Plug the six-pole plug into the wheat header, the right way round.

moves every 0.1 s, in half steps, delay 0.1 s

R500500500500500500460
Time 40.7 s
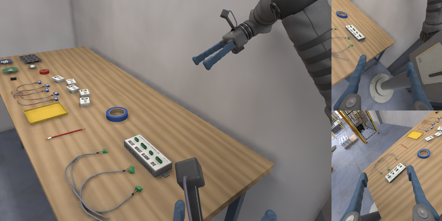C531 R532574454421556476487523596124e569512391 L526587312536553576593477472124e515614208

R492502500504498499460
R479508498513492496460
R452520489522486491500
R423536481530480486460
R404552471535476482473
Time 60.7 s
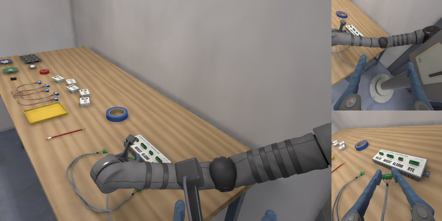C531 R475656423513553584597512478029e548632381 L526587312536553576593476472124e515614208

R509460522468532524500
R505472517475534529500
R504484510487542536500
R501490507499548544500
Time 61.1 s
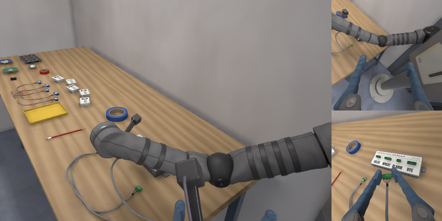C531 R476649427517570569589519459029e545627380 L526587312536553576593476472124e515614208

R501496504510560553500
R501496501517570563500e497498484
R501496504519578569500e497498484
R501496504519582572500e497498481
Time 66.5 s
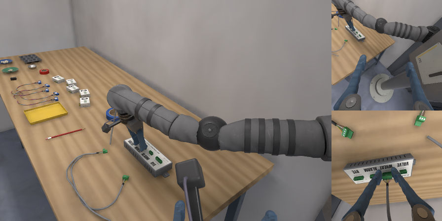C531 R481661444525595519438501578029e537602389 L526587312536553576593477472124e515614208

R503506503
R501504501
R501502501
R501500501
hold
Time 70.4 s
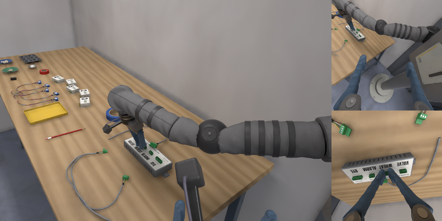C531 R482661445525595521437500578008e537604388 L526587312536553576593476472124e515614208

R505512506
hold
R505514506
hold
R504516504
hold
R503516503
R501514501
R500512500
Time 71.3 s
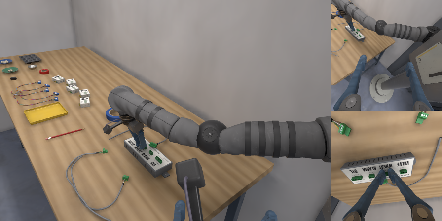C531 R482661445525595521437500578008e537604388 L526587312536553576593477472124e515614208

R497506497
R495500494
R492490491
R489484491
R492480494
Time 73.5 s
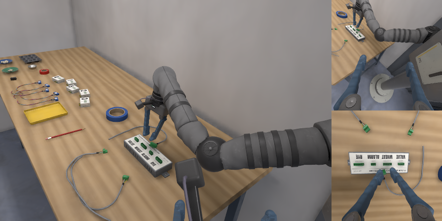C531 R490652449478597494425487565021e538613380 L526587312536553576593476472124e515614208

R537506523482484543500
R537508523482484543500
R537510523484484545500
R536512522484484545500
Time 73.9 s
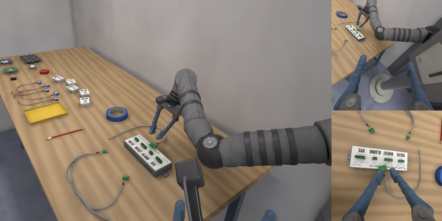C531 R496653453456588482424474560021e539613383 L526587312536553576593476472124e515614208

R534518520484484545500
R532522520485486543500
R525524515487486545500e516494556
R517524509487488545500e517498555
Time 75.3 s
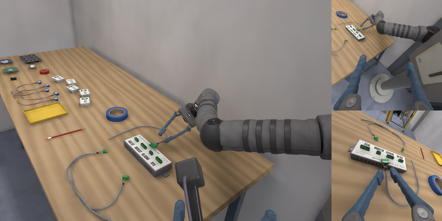C531 R503660457426556463434449555021e543610399 L526587312536553576593476472124e515614208

R486520491496504498500
R478530485494506497500
R474532483496506498500
R472528485
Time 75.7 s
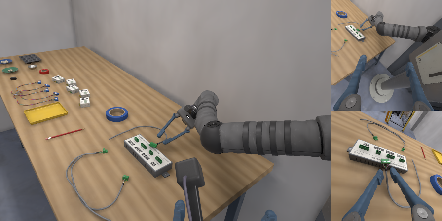C531 R501662456426556463434451557021e543613398 L526587312536553576593476472124e515614208

R475522487497504500500
R482516492
R488510492
R493506495
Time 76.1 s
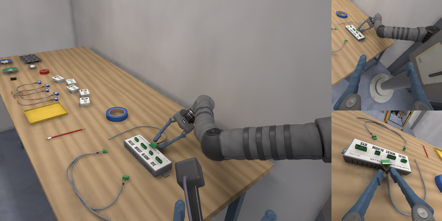C531 R498666454426556463435452559021e544617395 L526587312536553576593476472124e515614208

hold
R497502500
hold
hold
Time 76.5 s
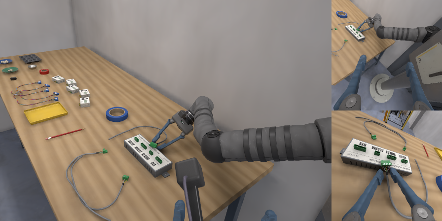C531 R497667453425556464435452559021e544618394 L526587312536553576593476472124e515614208

hold
R501500501500500500479
hold
hold
hold
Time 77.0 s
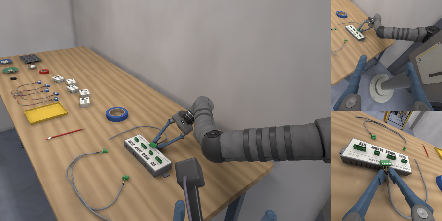C531 R496667454425556464435452559007e544618394 L526587312536553576593476472124e515614208

R500502497
R500500497
R501496499501500499500
R501488499507500496500
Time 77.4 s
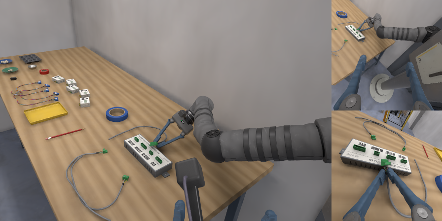C531 R496666453425556464436452559005e544618395 L526587312536553576593476472124e515614208

R501480501513502494500
R500474503523506487500
R498472504533510483500
R499474501538512479500
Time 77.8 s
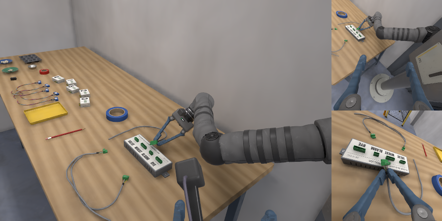C531 R497664454427562470434450557005e543617391 L526587312536554576593476472124e515614208

R497472503541512479500e505544425
R496472501541510476500e512548433
R494472503542510475500e516548437
R493472498542510475500e518546443
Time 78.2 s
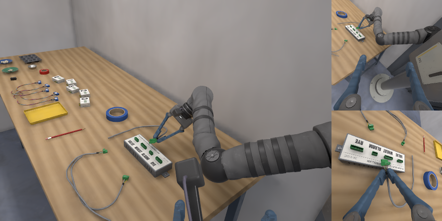C531 R497659454435575490431447549005e543623380 L526587312536554576593476472124e515614208

R493472498542510475500
R493474498541510474500
R490474498540508472500
R490474498538508471500
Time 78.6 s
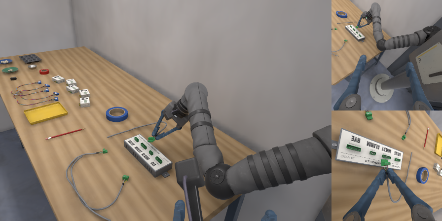C531 R495654454449585514425448540005e546632370 L526587312536554576593476472124e515614208

R489474497538508471500
R489474494540510469500
R486476494538510468500
R486478494538510468500
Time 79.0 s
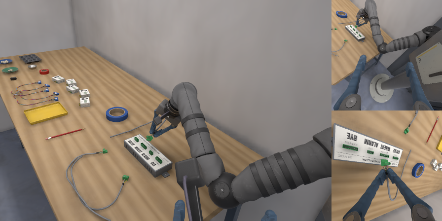C531 R494650453465587534418454534005e549636366 L526587312536554576593476472124e515614208

R485478492537508466500
R485482492534508466500e508512503
R483482491533508465500
R482484489533510465500
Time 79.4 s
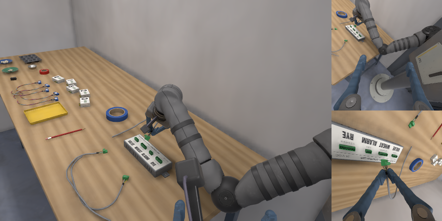C531 R491648452481584550412462530005e550637366 L526587312536554576593476472124e515614208

R482486489534510463500
R481488488533510462500
R481492488532510463500
R481498488530510462500
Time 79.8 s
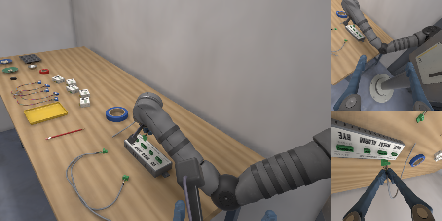C531 R488645450504574567407478530005e549635367 L526587312536554576593477472124e515614208

R482504486530510462500
R486510491529510460500
R490512492527512462500
R494514497521510470500
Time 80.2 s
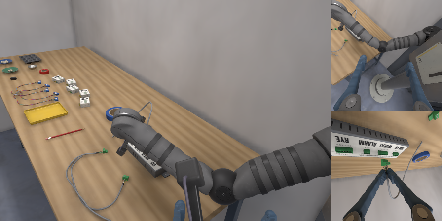C531 R486646449521562576406492532005e546632368 L526587312536554576593477472124e515614208

R497512497515506478500
R499510499
R500508500503502494500
hold
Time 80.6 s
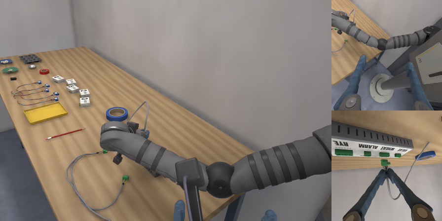C531 R485648448530552580407500536005e544628370 L526587312536554576593477472124e515614208

hold
hold
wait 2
R500500500500494500500
R499500501503488500500
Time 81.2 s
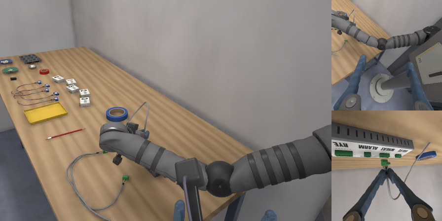C531 R485649448531552580407501536005e543627370 L526587312536553576593476472124e515614208

R499502501504476502500
R497502503507466502500
R497500503510458502500e569592505
R496500501510454502500
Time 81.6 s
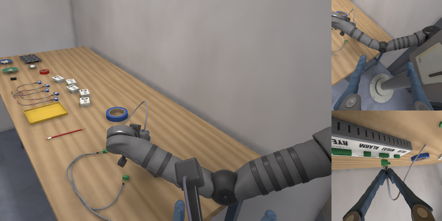C531 R485649449520550584403499524005e548634369 L526587312536553576593476472124e515614208

R496500501513454502500
R494502500513454502500
R494502500513456502500
R496504498513456502500
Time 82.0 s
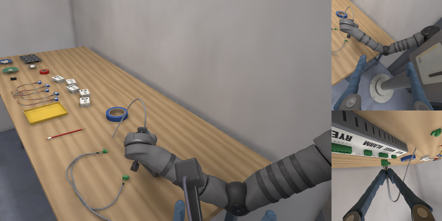C531 R484649449497545589400497498005e560648372 L526587312536553576593476472124e515614208

R497502500513466502500
R499502499510474502500
hold
R499500499503492500500
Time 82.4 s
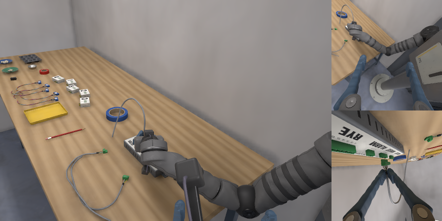C531 R484649449479539590402497479005e573657377 L526587312536553576593476472124e515614208

hold
hold
hold
hold
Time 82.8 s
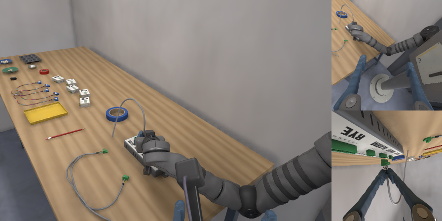C531 R484649449478539590403497477005e573658377 L526587312536553576593476472124e515614208

hold
R500504500
R500508500499502501500
R500510500
R500510500
R500508500
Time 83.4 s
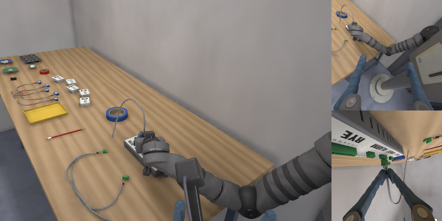C531 R484650449479539590402497478005e573658377 L526587312536553576593476472124e515614208

R501510499
R501512499
R501516499
R501518499499500499500
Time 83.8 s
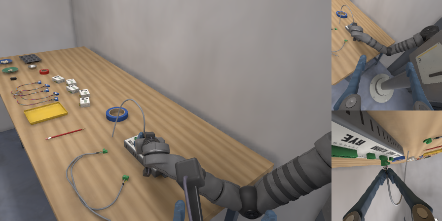C531 R484651449478539590403496478005e574658377 L526587312536553576593477472124e515614208

R501520499e505502506
R501520499
hold
R500518500
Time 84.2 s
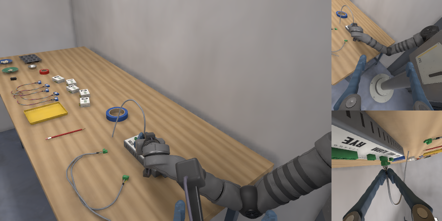C531 R484651449478538590403496478005e574658378 L526587312536553576593477472124e515614208

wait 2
R500522500
R500526500
R501532499
R501536499
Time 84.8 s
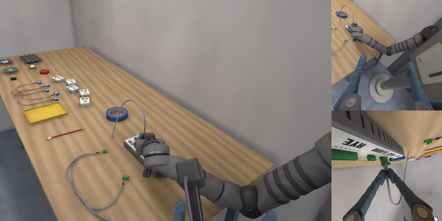C531 R484652449478538590402496478005e575658378 L526587312536553576593477472124e515614208

R501538499
R501538499
hold
hold
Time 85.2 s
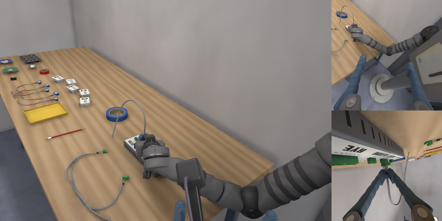C531 R484653449478537590403496478005e575659378 L526587312536553576593477472124e515614208

R501522499
R501512499
R500506500
R500500500
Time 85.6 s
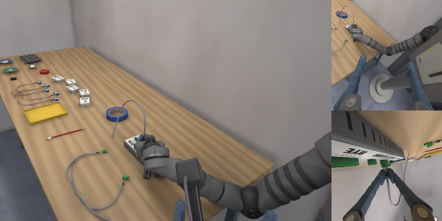C531 R484654449478538590403496478005e575659378 L526587312536553576593477472124e515614208

R500498500
hold
hold
hold
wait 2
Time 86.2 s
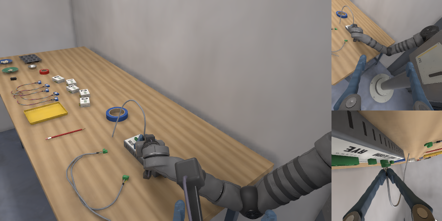C531 R484654449478539589403497478005e575659378 L526587312536553576593476472124e515614208

R500496500
hold
hold
R500494500
R500492500
R500490500
hold
R500494500
R500496500
R500498500
R500500500
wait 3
R500500500500500500540
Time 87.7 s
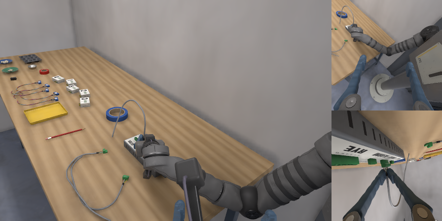C531 R484654449479540589403497478005e575659377 L526587312536553576593476472124e515614208

R500500500500500500540
R500500500500500500540
R500500500500500500540
R501504499500500500535
hold
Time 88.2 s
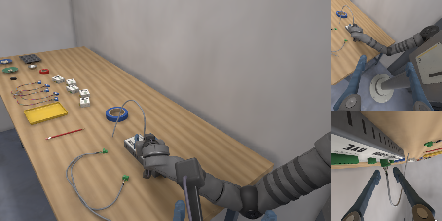C531 R484654449478539589403497478049e575658378 L526587312536553576593476472124e515614208

hold
hold
Re502498520
Re506494548
R499500501e508488574
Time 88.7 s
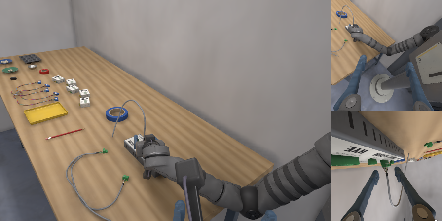C531 R484654449478539589403497478050e575659378 L526587312536553576593476472124e515614208

Re509482587
Re508476590
Re506472587
R501500499e504478564
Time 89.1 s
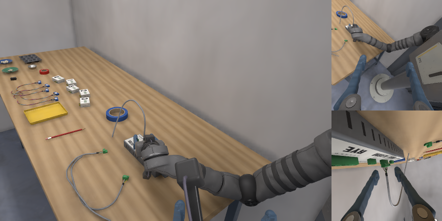C531 R484654449478539590403497478050e577657390 L526587312536553576593476472124e515614208

R503496494e500486535
R504492486
R504484480
R503480470494502500500
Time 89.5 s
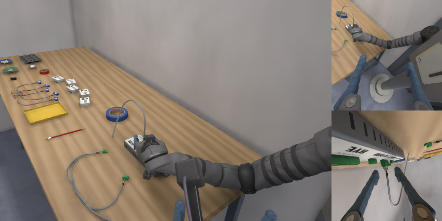C531 R484653448478539590403497478050e577654398 L526587312536553576593476472124e515614208

R500478462489502499500
R497478455477504502500
R495482450466504501500
R491484449457506504500
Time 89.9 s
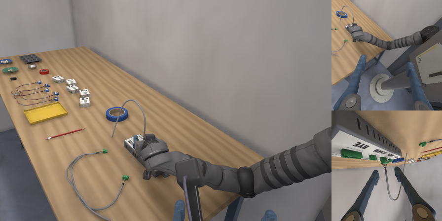C531 R484650443479544587402495479050e575654393 L526587312536553576593476472124e515614208

R490488447453508502500e440476425
R486492446453508502500e436466426
R483494445452510501500e433458426
R480498445452510501500
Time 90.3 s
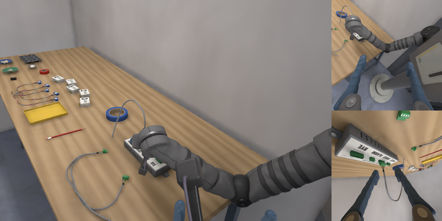C531 R483648434481563575402489484050e566651382 L526587312536554576593476472124e515614208

R477500445453510499500
R476506446453510499500e438442443
R474508448452512498500e441438453
R473512449452512498500
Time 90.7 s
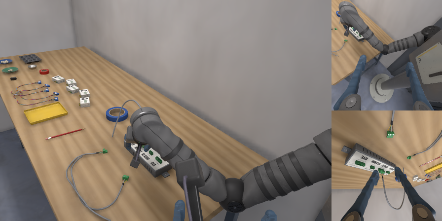C531 R479648426484581557401486493050e555643371 L526587312536554576593476472124e515614208

R473516449453512496500
R473522452455512495500
R472526455455512495500
R475532458454514494500
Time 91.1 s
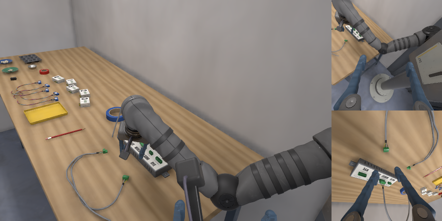C531 R475651418489593535401487503050e547633365 L526587312536554576593477472124e515614208

R476536462454514494500
R483538469454514494500
R487538477455514492500
R494530484462512494500
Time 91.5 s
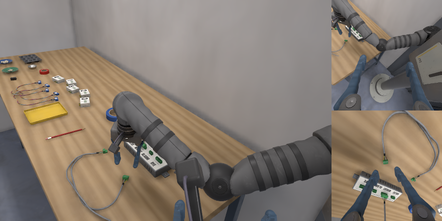C531 R471656412495599511401493514050e541623365 L526587312536554576593477472124e515614208

R496522490473508494500
R500512494485504498500
R500506497492502500500
hold
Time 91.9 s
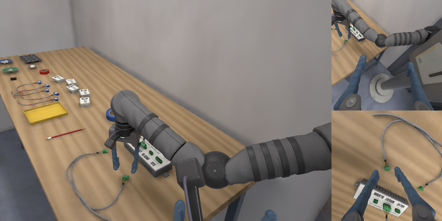C531 R470660410498600493402500520050e538617369 L526587312536553576593477472124e515614208

R500502500
hold
hold
hold
hold
